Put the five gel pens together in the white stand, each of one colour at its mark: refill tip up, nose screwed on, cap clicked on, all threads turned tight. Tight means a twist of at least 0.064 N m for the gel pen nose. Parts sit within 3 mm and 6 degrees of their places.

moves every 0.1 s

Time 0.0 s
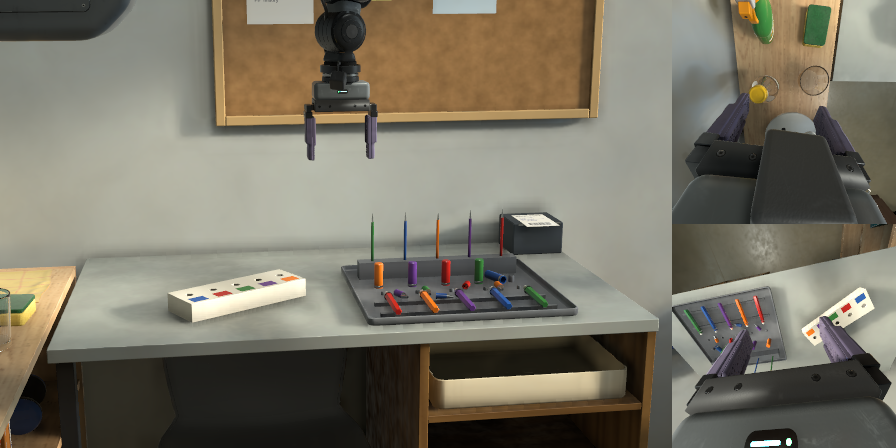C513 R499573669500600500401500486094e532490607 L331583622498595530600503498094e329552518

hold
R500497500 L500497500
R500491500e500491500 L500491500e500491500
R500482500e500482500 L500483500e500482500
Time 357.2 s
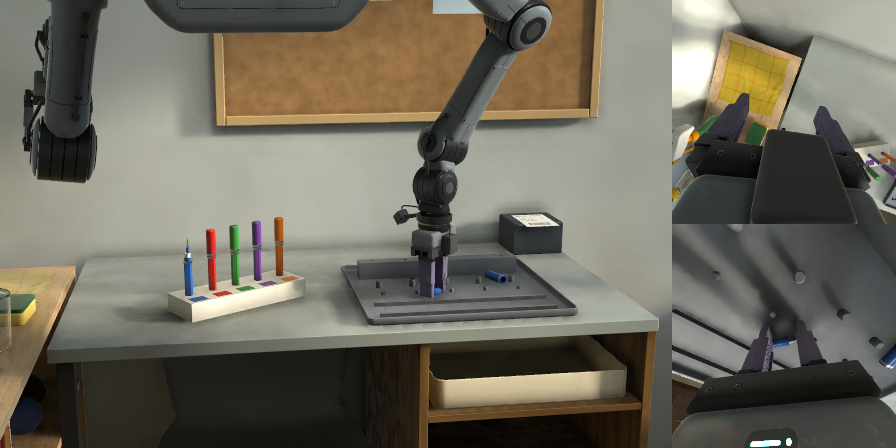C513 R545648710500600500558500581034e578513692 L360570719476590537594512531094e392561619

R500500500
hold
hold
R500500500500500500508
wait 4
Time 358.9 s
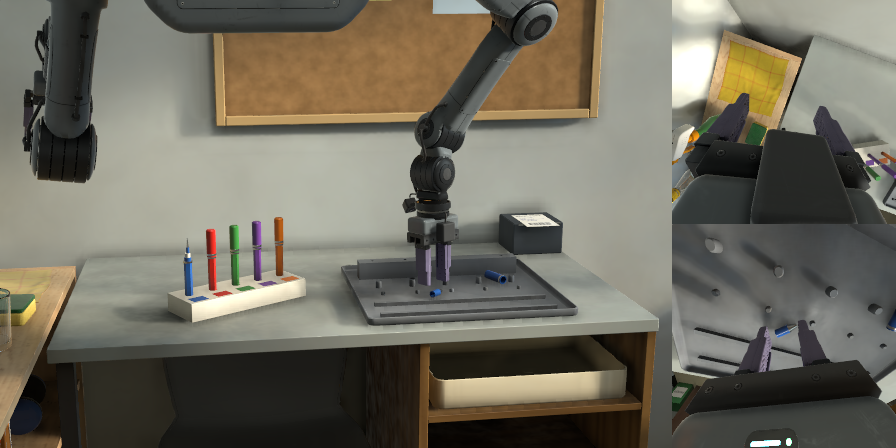C513 R545641709503600495584500554036e581511691 L360570719476590537594512531094e392561620

R502496496493545497500
R501496497493545498497
R500495497492545499500
R500495497492545500497e504502495
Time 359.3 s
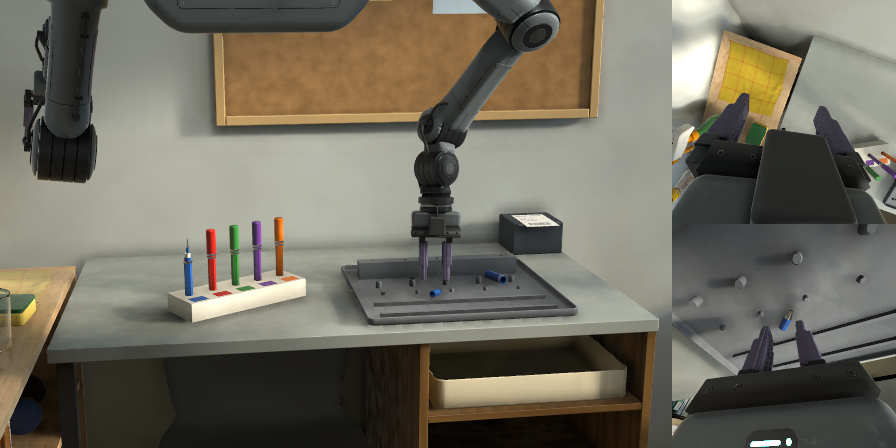C513 R545639708497598483599501488030e582513688 L360570719476590537594512531094e392561620

R500496497493540501500
R500496498494534502497
R500496498496525502500
R502496498498516501497
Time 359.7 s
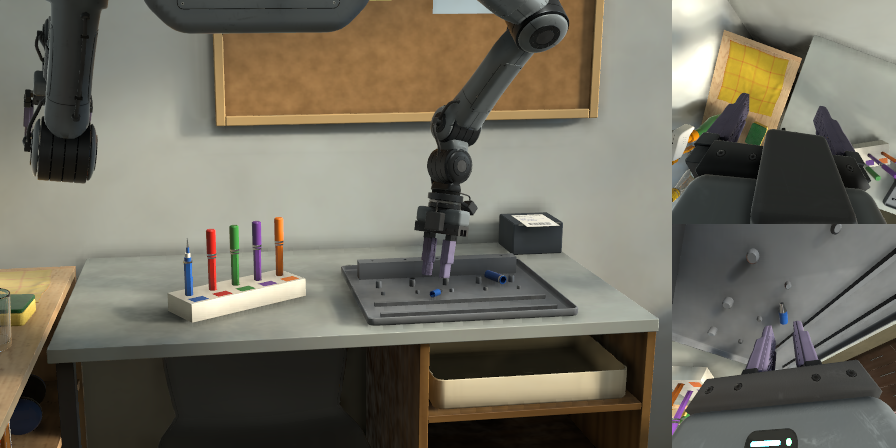C513 R546638707487597479585500448027e585513685 L360570719476590537594512531094e392561620

R501497498499508501500
R500499499499502500497
R500500500500500500500
hold
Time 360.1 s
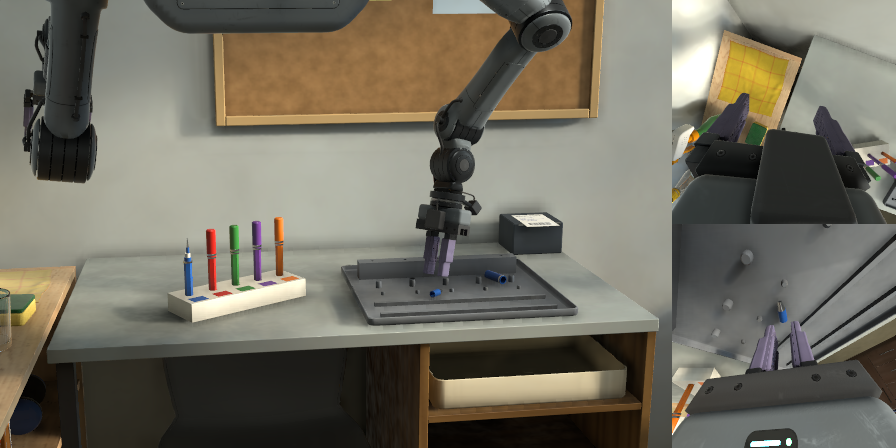C513 R546637707485597479581500442021e586513684 L360570719476590537594512531094e392561620

hold
hold
hold
R499506499500501500500
R499512499500503500500
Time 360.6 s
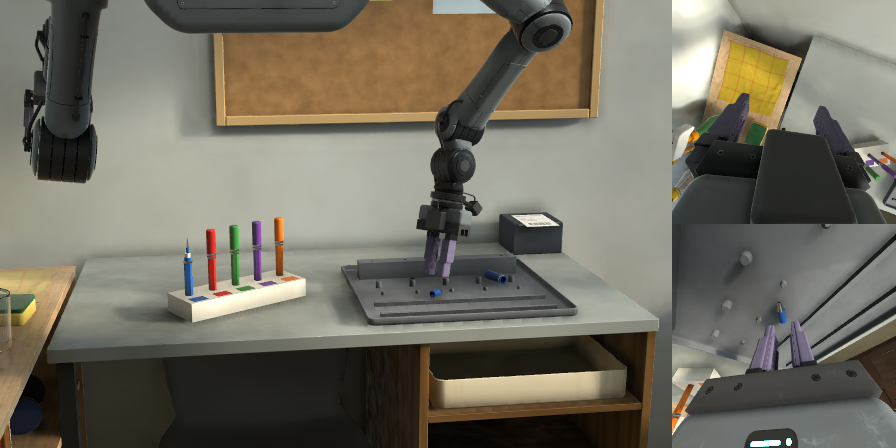C513 R546637706485597479581500442021e586513683 L360570719476590537594512531094e392561620

R499516499
R500517500
R499515500
R500511500
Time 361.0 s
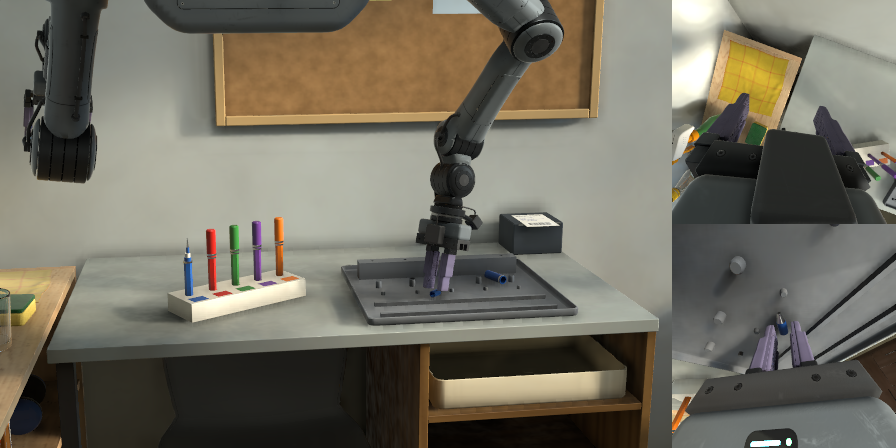C513 R545645706484597479580500440021e582518684 L360570719476590537594512531094e392561620

R501507500
R501504500
hold
hold
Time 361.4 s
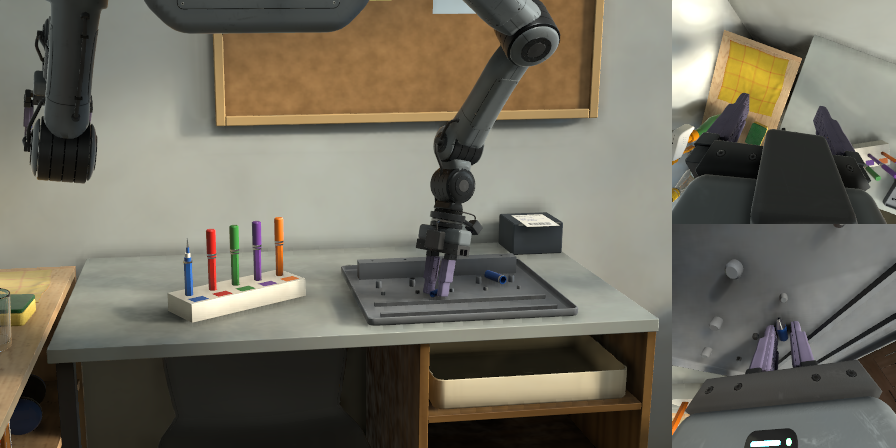C513 R546647706484597480580500440021e581519684 L360570719476590537594512531094e392561620

R499500500500500500479
hold
hold
hold
hold
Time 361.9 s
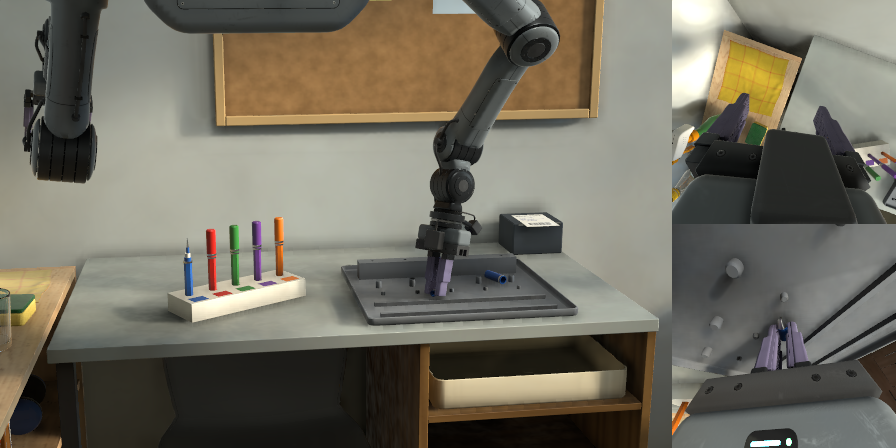C513 R545647706484597479580500440013e581519684 L360570719476590537594512531094e392561620

hold
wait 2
R500491500500500500504
R499482500
R495474499
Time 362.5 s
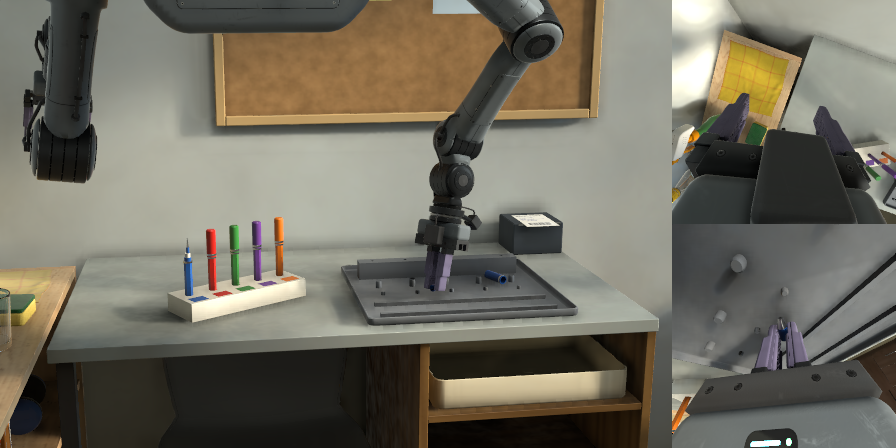C513 R545643706485597480580500440012e583517684 L360570719476590537594512531094e392561620

R487468497
R473466494
R459468490500499501500e501491506
R448472488502493505500e498494507
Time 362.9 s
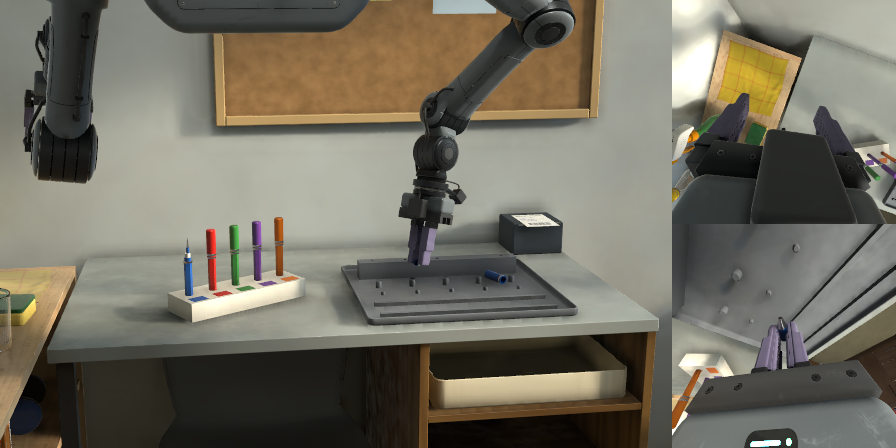C513 R537631704484597480580500440013e587511684 L360570719476590537594512531094e392561620

R444475488506486509500e497498505
R440479487511479514500e499501501
R437482487515473519500e500503498
R436484486518472521500e499506497
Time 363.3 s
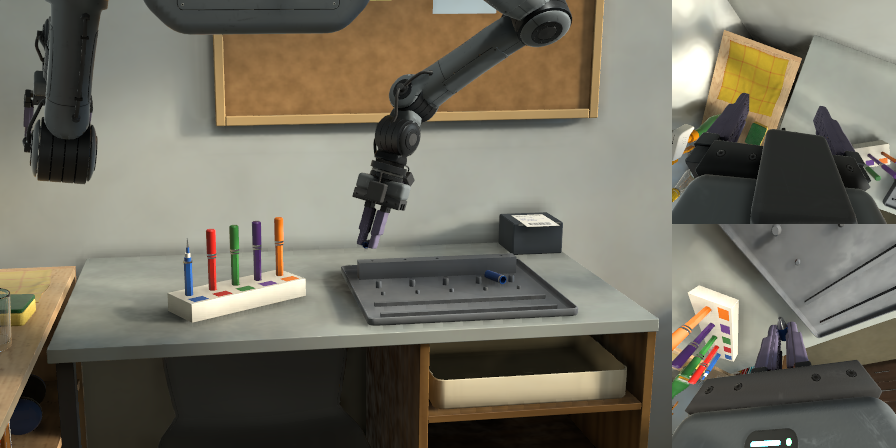C513 R508620698470595488592525469013e586511685 L360570719476590537594512531094e392561620

R436484486520473521500
R436486485522475520500
R436487486524477520500
R435488485526478519500
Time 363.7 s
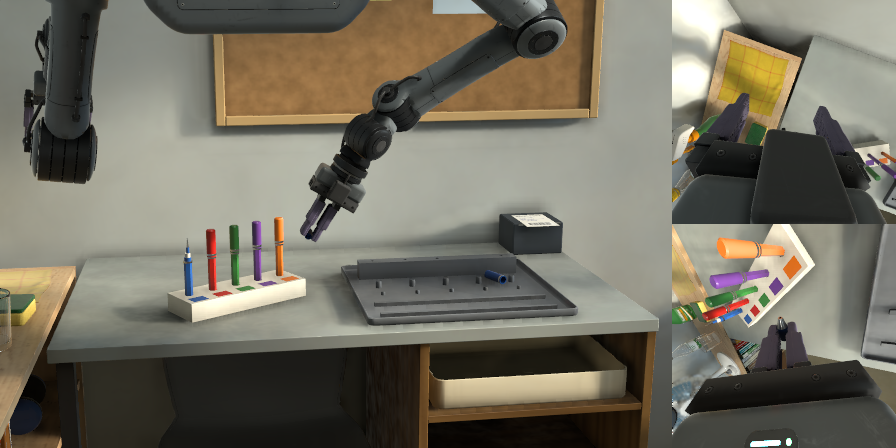C513 R480613691445584500582554517013e584517684 L360570719476590537594512531094e392561620

R436489485528481518500e482526497
R436490485530484518500
R437491485531487517500
R440492484533492514500
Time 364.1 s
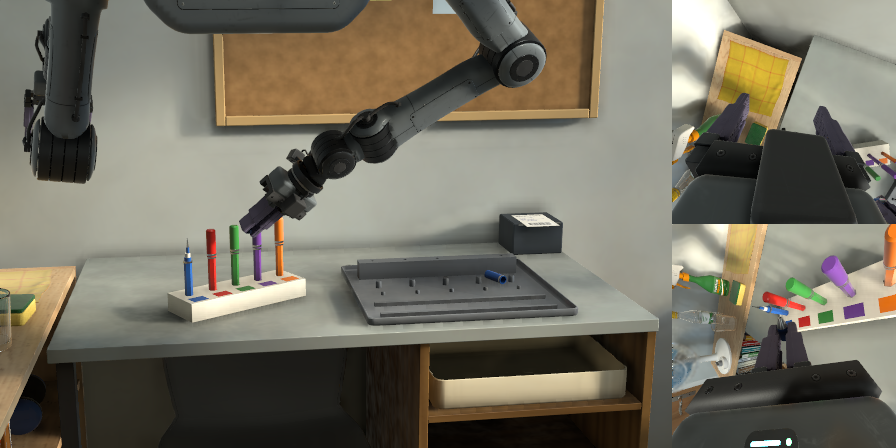C513 R455609685426566513560557556013e573531682 L360570719476590537594512531094e392561620

R444493485534496512500
R450495487535499510500
R458496489534503507500
R467498491531507503500e452534469
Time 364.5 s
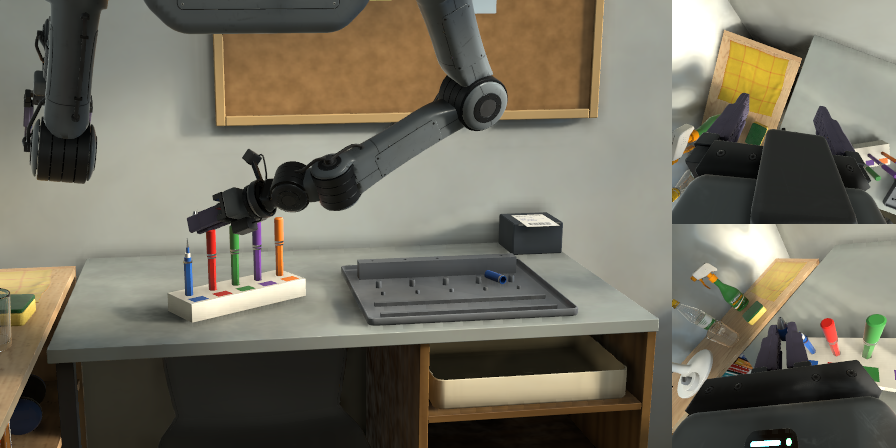C513 R432606679415540535549531582013e554549671 L360570719476590537594512531094e392561620

R475501492526509500500e454527469
R484503495519508499500
R491504497512506499500
R497503499506503499500
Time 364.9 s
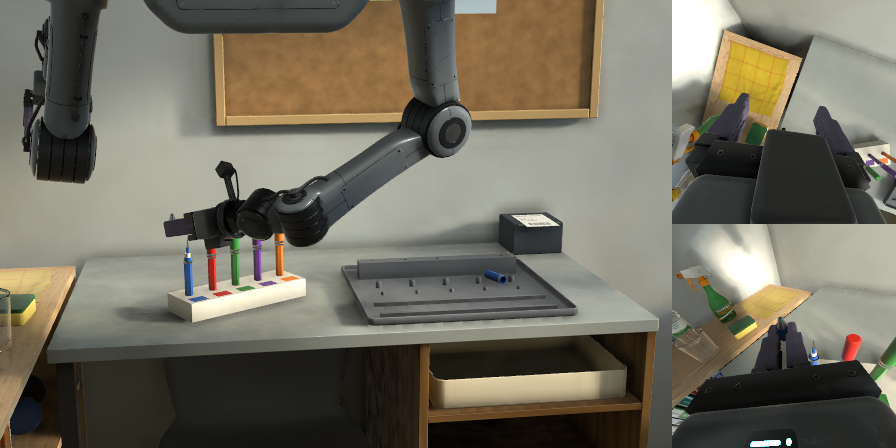C513 R422606676421523556558502581013e539557660 L360570719476590537594512531094e392561620

R499501500502501499500
hold
hold
hold
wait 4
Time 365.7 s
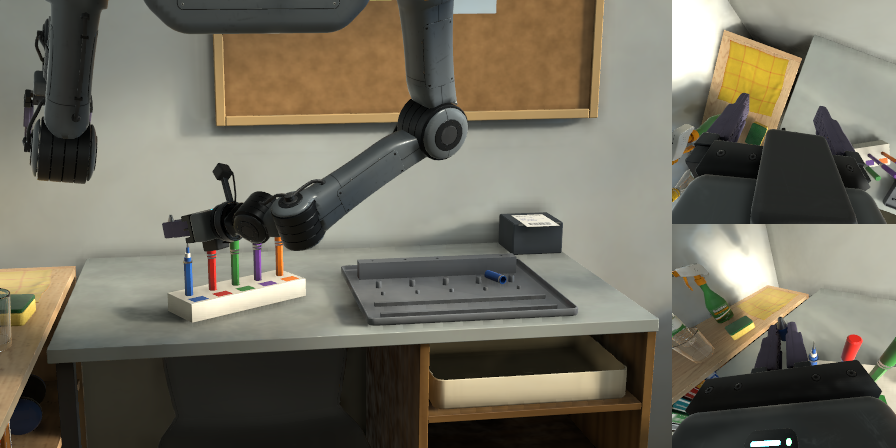C513 R421606676421523557559500581013e538558659 L360570719476590537594512531094e392561620

R504501505
R508501511501500501500
R511501515
R511502514
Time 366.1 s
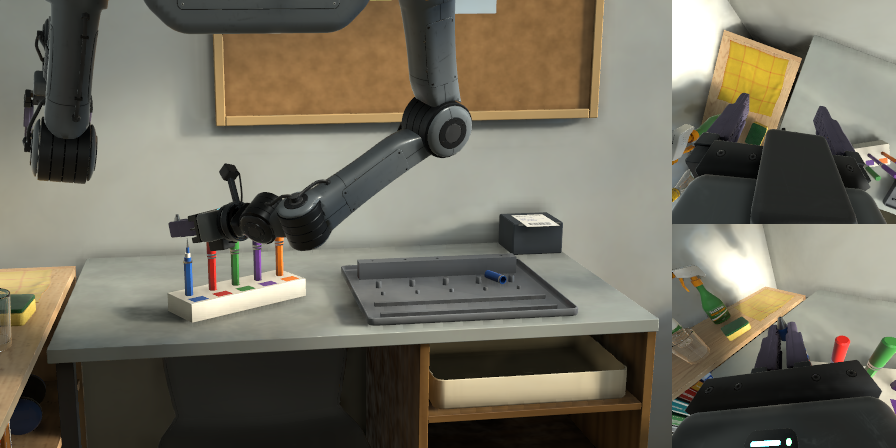C513 R424607680421522557559500581013e541556661 L360570719476590537594512531094e392561620

R508503511500500501500
R506504508
R504505505
R502505503
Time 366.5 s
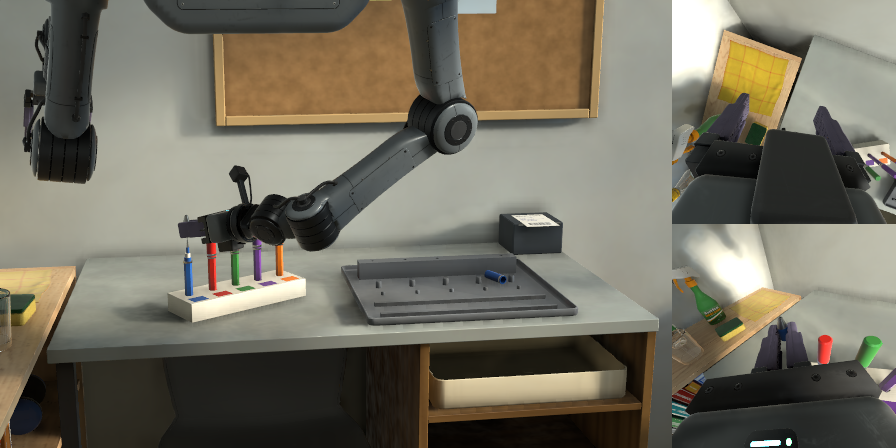C513 R427608684421521557559500581013e543556663 L360570719476590537594512531094e392561620

R500507501
R500510500
R500513500
R500513500
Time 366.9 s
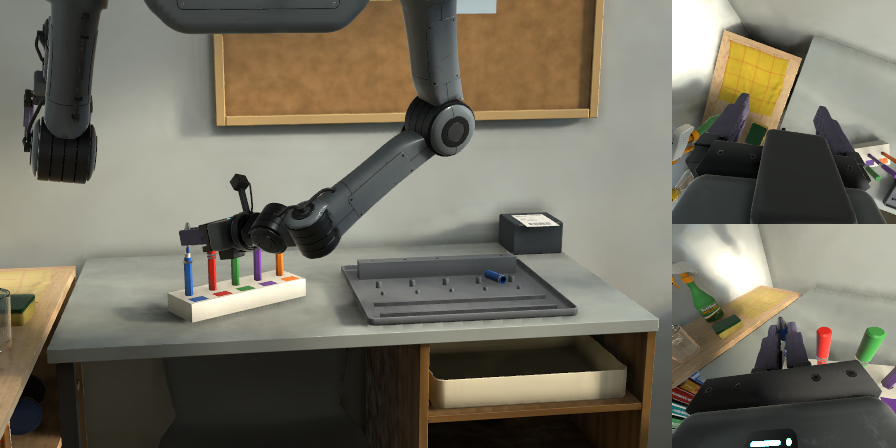C513 R427613684421521557559500581013e541556661 L360570719476590537594512531094e392561620

R500511500
R500509500
R500506500
R500503500
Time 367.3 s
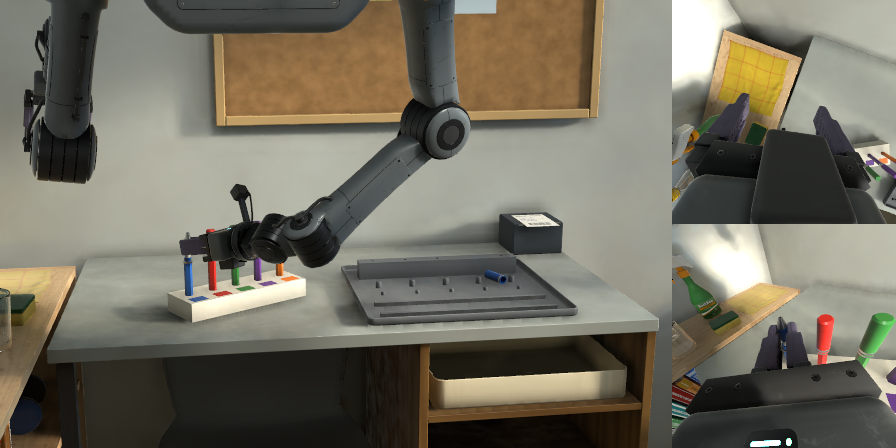C513 R427617684421521557559500581013e539557660 L360570719476590537594512531094e392561620

hold
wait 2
R500500500501500500510
hold
hold
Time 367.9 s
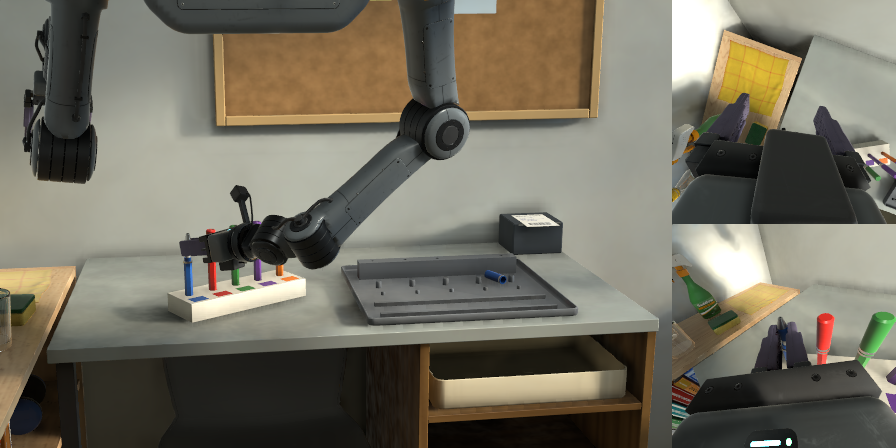C513 R427617684421521558559500581013e539557659 L360570719476590537594512531094e392561620

hold
hold
hold
hold
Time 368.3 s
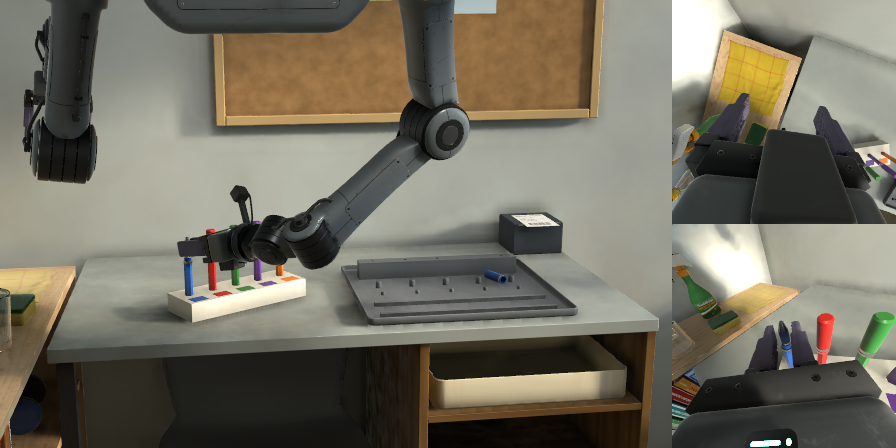C513 R427617684421520558559500581023e539557659 L360570719476590537594512531094e392561620

hold
hold
R505495496
R510490493
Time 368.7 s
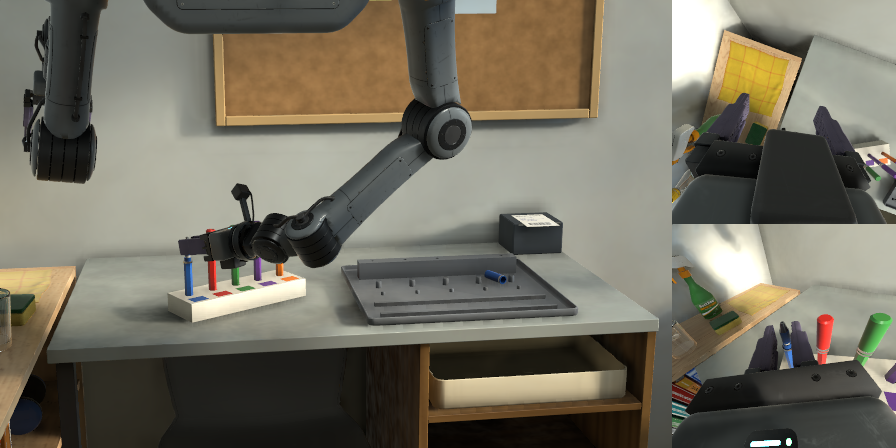C513 R429615683421520558559500581023e540557659 L359570719476590537594512531094e392561620

R513487491
R512485491499499499500
R507488493497495496500
R501492496495490493500
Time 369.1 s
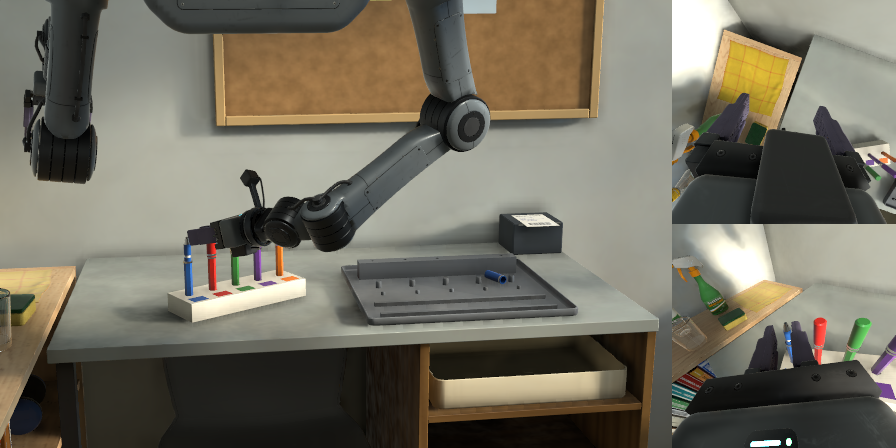C513 R433610680419526553555500584023e548554663 L360570719476590537594512531094e392561620

R497493498493483488500e519475543
R496495496491477483500
R497496497492475480500
R496498497494474479500
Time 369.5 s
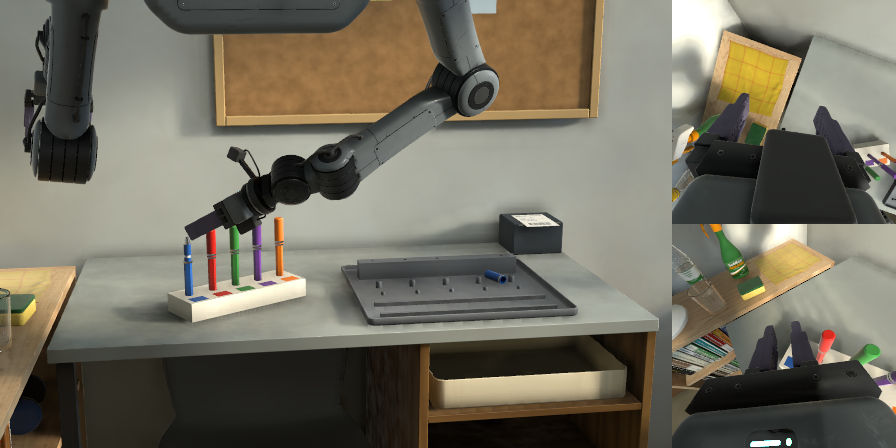C513 R431608678416548525529500596023e554541683 L360570719476590537594512531094e392561620

R496499498496473478500
R496499499498472477500
R497500500500471477500
R497501502502471477500
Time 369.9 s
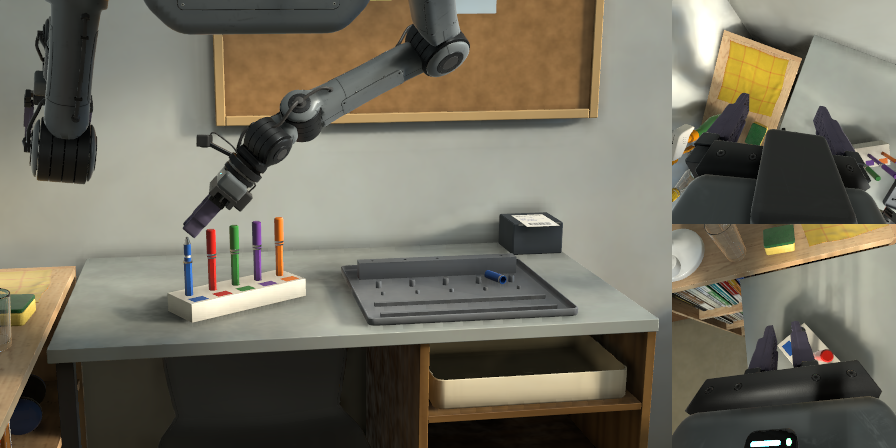C513 R430608678436576489482499598023e544525702 L360570719476590537594512531094e392561620

R498502504505471477500
R498501504508470478500
R498502505510468479500
R497503506512467481500
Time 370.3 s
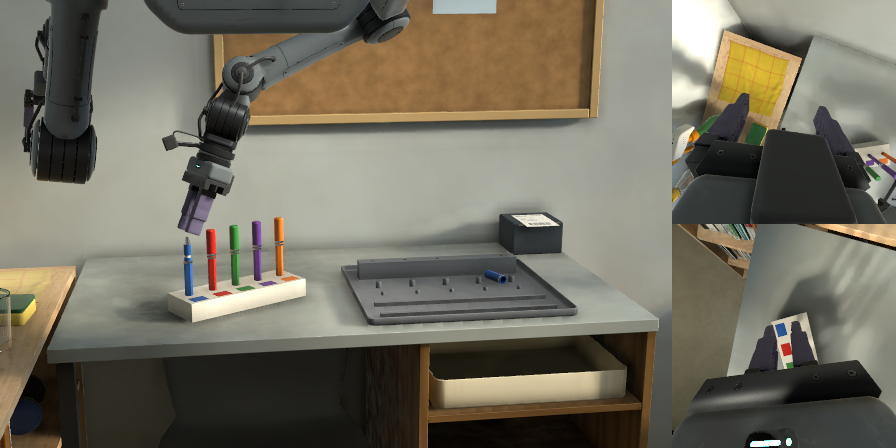C513 R429609680471594480440499580023e517511711 L360570719476590537594512531094e392561620

R497503507514466483500
R497503507515465485500
R497505507515466489500e452489484
R497508506513470493500e471506484
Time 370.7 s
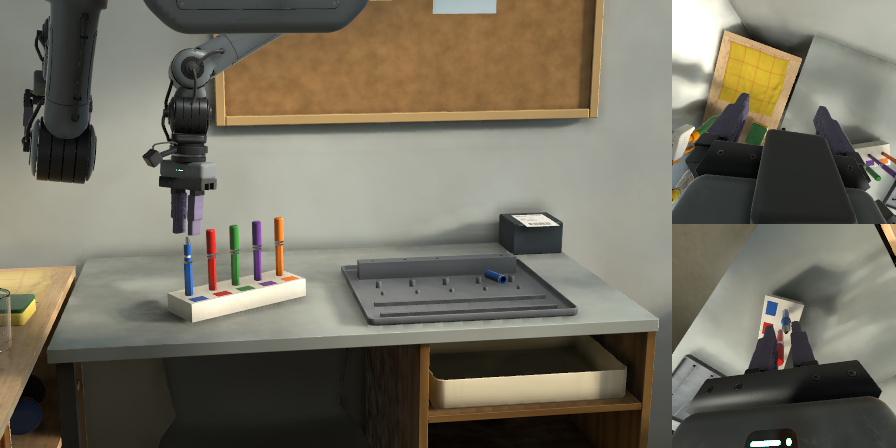C513 R428610683497600493408499540023e492502707 L359570719476590537594513531094e392561620

R500515503509477496500e483512487
R500520501505484498500
R499518501502492499500
R499513500
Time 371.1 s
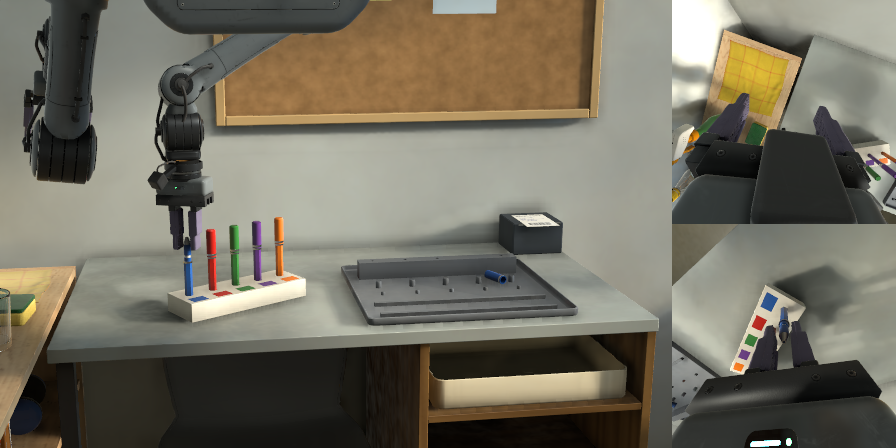C513 R428618684500600500402501521023e486506702 L360570719476590537594512531094e392561620

R500507500
hold
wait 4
R501500500500500500477
hold
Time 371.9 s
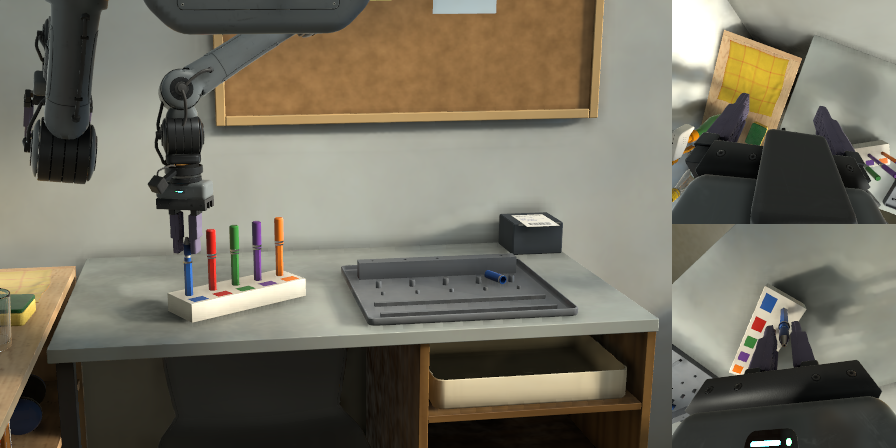C513 R428619684500600500402500521023e486507702 L360570719476590537594512531094e392561620

hold
hold
hold
hold
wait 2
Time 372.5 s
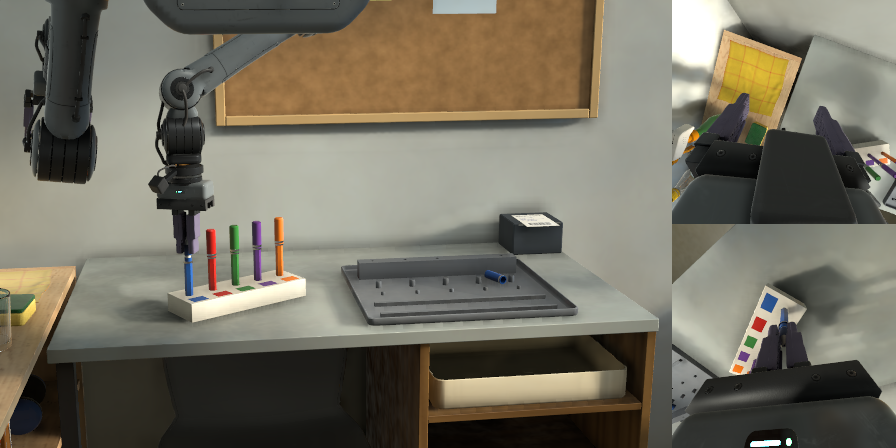C513 R428619684500600500402500521012e486507702 L360570719476590537594512531094e392561620

R500499500500522500504
R500500500500544500500
R500501501501551500500
R500501501501551500500
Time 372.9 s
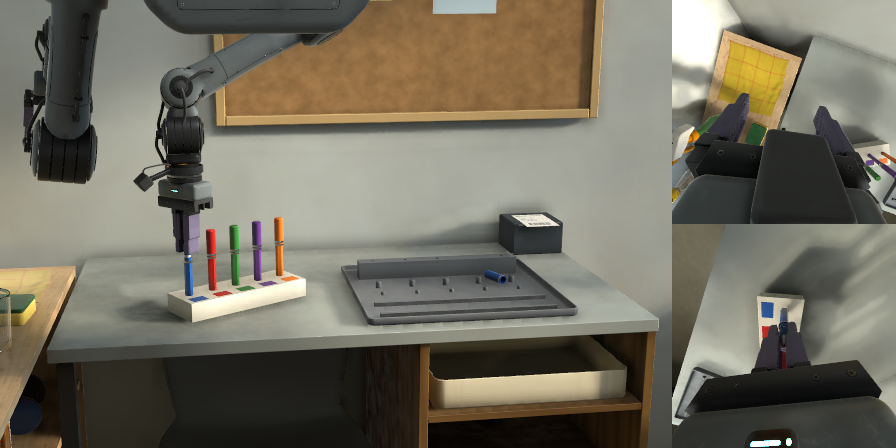C513 R428619684500600500426500567012e489512701 L360570719476590537594512531094e392561620

R500500501500552500500
R500500500500552500500
R500500500500552500500
R500501500500552500500
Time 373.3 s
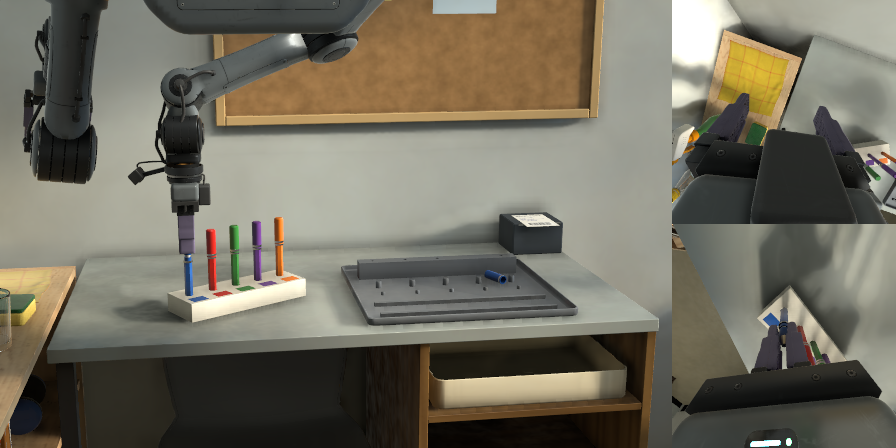C513 R428619684500600500495500600013e493520699 L360570719476590537594512531094e392561620

R501501500500552500500
R501500500500552500500
R500500500500552499500
R500501500500552499500
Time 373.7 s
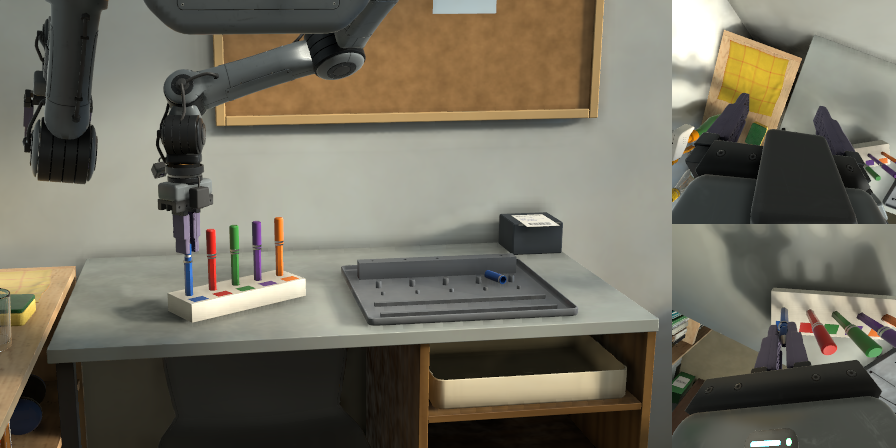C513 R428619684500600500568500574013e497527696 L360570719476590537594512531094e392561620

R500501500500552500500
R501501500500551500500
R500500500500551500500e501505495
R500500500500552499500e498499500
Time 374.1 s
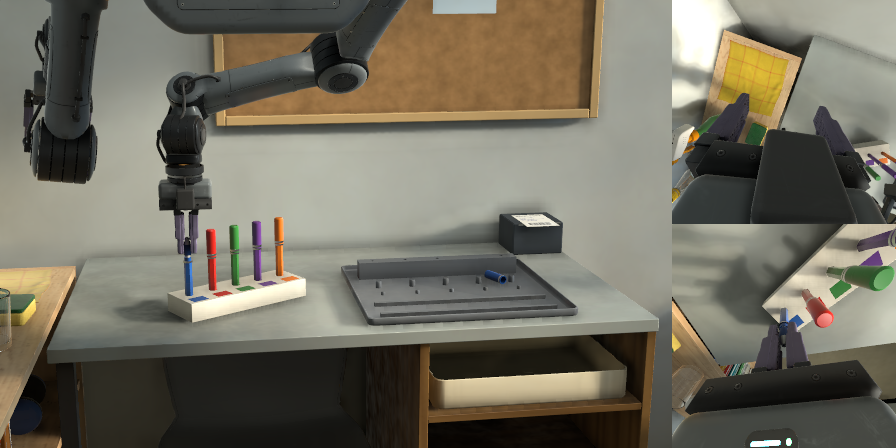C513 R428619684500600500600500504013e499532692 L360570719476590537594512531094e392561620

R500500500500552499500e498498501
R500500500500552500500e500502499
R500500500500552500500e500500499
R500500500500552500500e500501498
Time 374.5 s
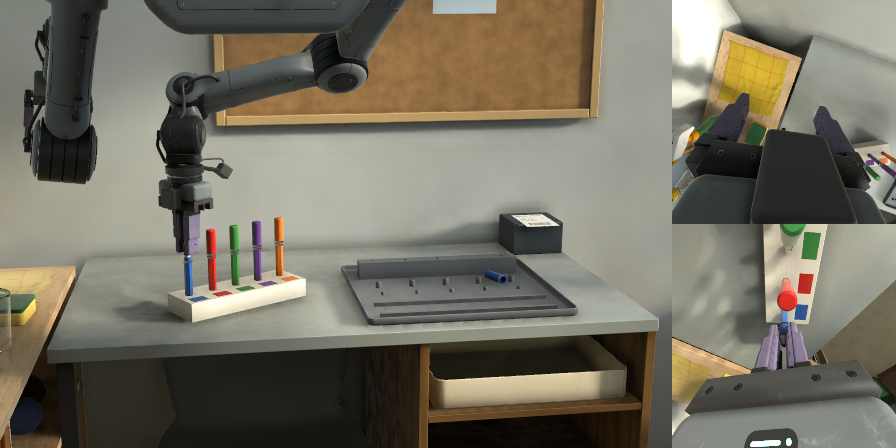C513 R428619684500600500573500432013e498532692 L360570719476590537594512531094e392561620

R500500500500552500500e500501499
R500500500500552500500e499499501
R500500500500552500500e499500500
R500500500500552500500e500501499
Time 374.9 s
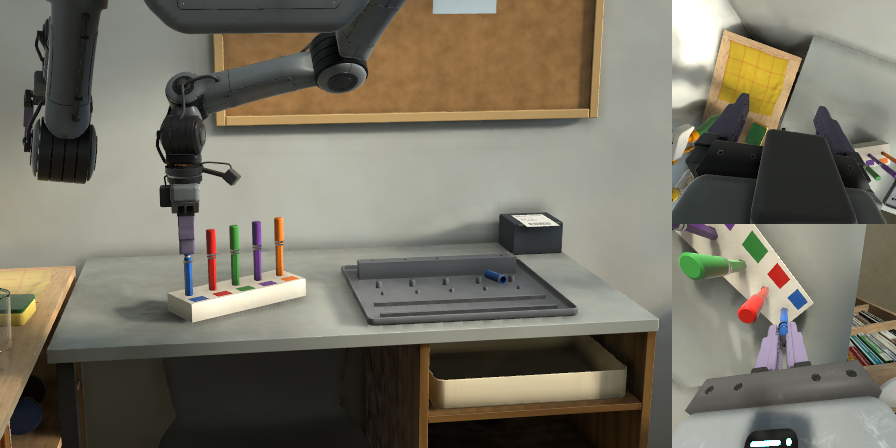C513 R428619684500600500503500400013e498532692 L360570719476590537594512531094e392561620

R500500500500552500500e500501499
R500500500500552500500e501502498
R500500500500552500500e500501499
R500500500500550500500
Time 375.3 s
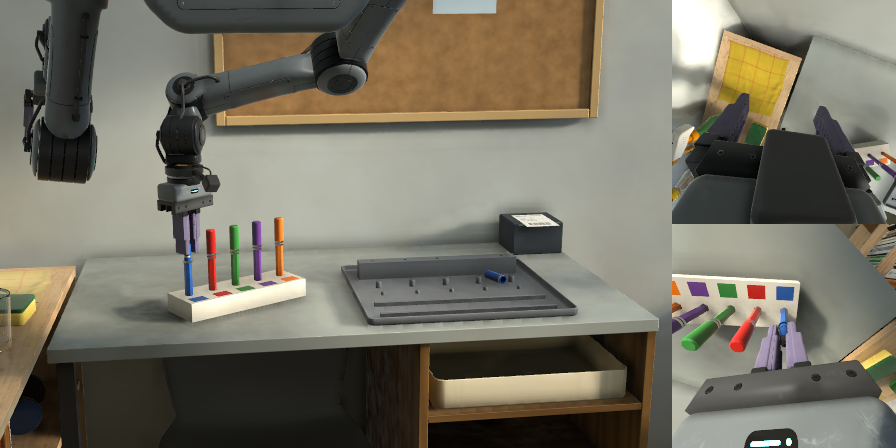C513 R428619684500600500431500428013e498533691 L360570719476590537594512531094e392561620

R500500501500540500500e502506496
R500500500500528500510
R500500501500514500507
hold
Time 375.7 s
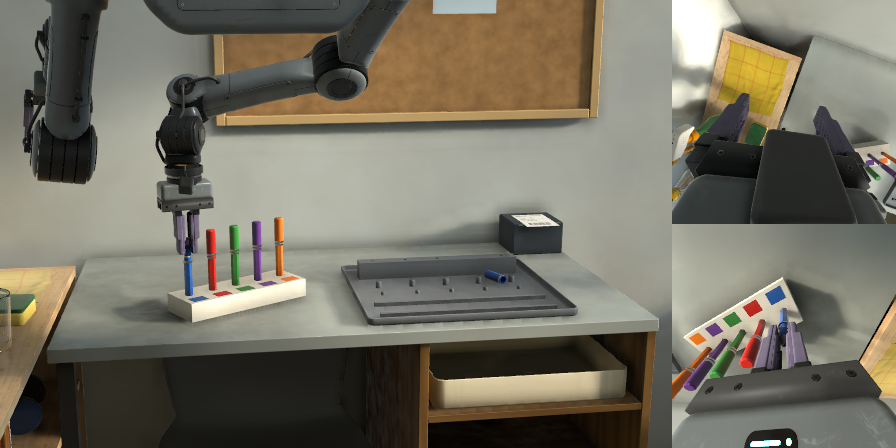C513 R428619684500600500407500464019e499535690 L360570719476590537594512531094e392561620

hold
hold
hold
hold
hold
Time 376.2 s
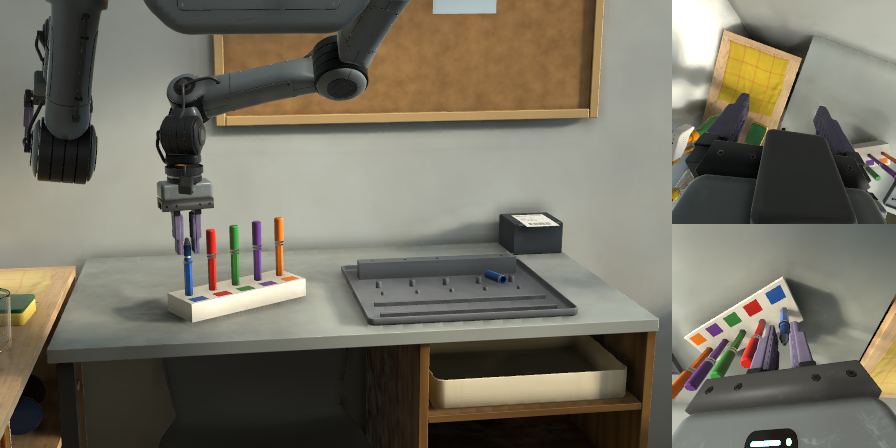C513 R428619684500600500407500464020e499535690 L360570719476590537594512531094e392561620

R500500499500479500500
R500500499500457500500
R500500501500450500500
R500500500500449500500
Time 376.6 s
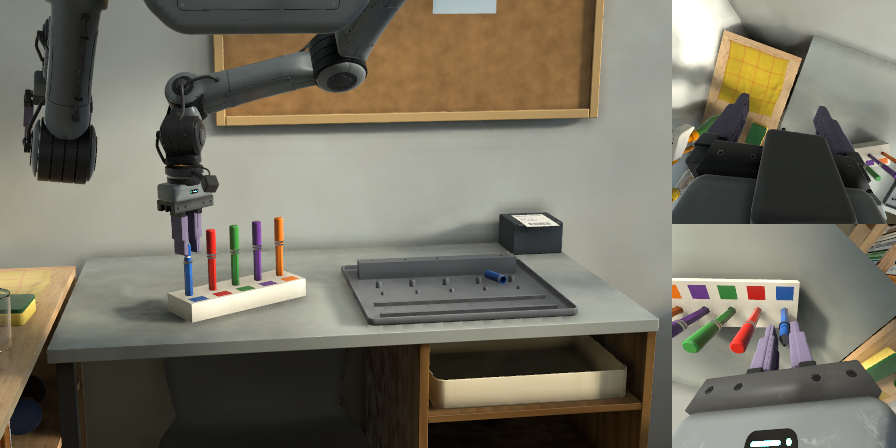C513 R428619684500600500444500417020e498532692 L360570719476590537594512531094e392561620

R500500500500449500500e495484511
R500500500500449500500
R500499500500449500500
R500500500500450500500
